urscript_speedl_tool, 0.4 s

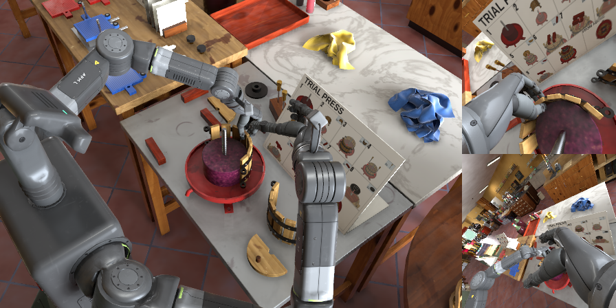R 90 650 629, -67 27 69, 74 17 65, 96, tips 15 -11 124, 21 104 125, 4 104 125, -12 104 122, -28 103 103. L 41 1031 911, -17 96 -21, -83 -25 -50, 8, tips 16 -36 124, 21 -59 125, 4 -59 125, -12 -53 121, -28 -56 110. Base. Camera 1185, 0 78 63, 100 0 0

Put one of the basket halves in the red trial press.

speedl(in_tool([0.009, -0.016, 0.015, 0.38, 0.44, 0.40]), a=5) # right
rq_move(90) # right
set_thumb([0.001, 0.043, 0.001]) # right
set_index([0.000, -0.041, 0.001]) # right
set_middle([0.000, -0.041, 0.000]) # right
set_ring([0.000, -0.042, 0.000]) # right
set_little([0.003, -0.022, 0.010]) # right
speedl(in_tool([-0.001, 0.000, -0.004, 0.01, 0.00, 0.00]), a=5) # left
rq_move(220) # left
set_thumb([0.000, 0.041, 0.014]) # left
set_index([0.002, -0.027, 0.007]) # left
set_middle([0.000, -0.017, 0.003]) # left
set_ring([0.000, -0.013, 0.004]) # left
set_little([0.000, -0.009, 0.000]) # left
set_base([0.000, 0.000, 0.000])
